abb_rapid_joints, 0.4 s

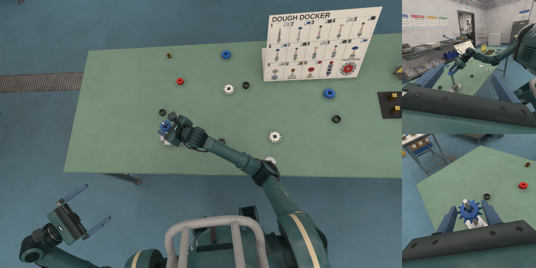R joints 46 0 -44 91 -153 68 10, 566 113 178, 59 58 -56, 70 -71 -1, 57. L joints -2 42 55 119 132 -92 127, 301 338 355, 40 -91 -8, -88 -36 -32, 110. Torso joints 396. Base. Camera 184 -68 1074, 33 5 -94, -23 -97 -13
T_ROB_R: MoveAbsJ [46.1,0.0,-43.5,91.4,-152.8,67.7,9.5], vmax, fine, tool0;
T_ROB_R: g_MoveTo 56.8;
T_ROB_L: MoveAbsJ [-1.6,41.8,55.0,119.2,131.8,-92.4,126.9], vmax, fine, tool0;
T_ROB_L: g_MoveTo 110.0;
Set_torso [396.5];
Set_base [0.0,0.0,0.0];

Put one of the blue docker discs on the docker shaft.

T_ROB_R: MoveAbsJ [39.4,1.7,-46.6,86.6,-155.3,56.7,7.5], vmax, fine, tool0;
T_ROB_R: g_MoveTo 46.8;
Set_base [-0.2,-0.1,0.0];
